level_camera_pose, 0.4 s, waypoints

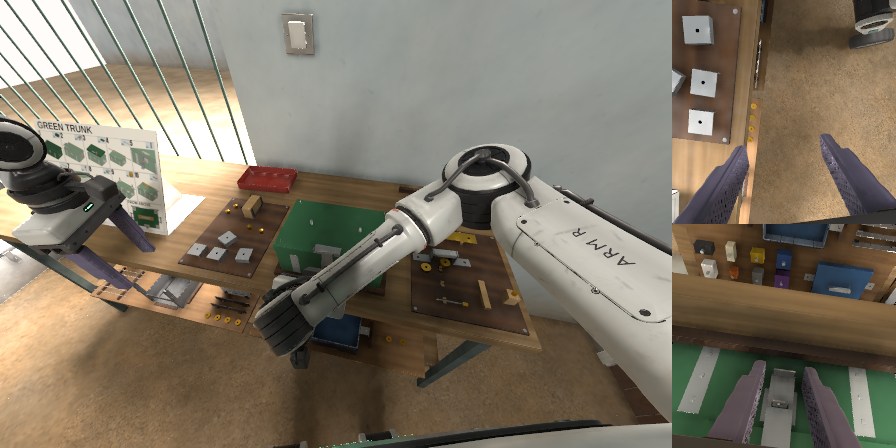R -24 476 286, 16 72 68, -98 0 22, 39. L -407 382 258, 0 100 0, 6 0 -100, 76. Base. Head -6 46. Camera 1323, 0 72 70, 100 0 0
R494619321516572568402500522039 L398595315500600500506500400076 B500500500 E500500

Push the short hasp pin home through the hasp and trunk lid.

R494614314516574566408487536039
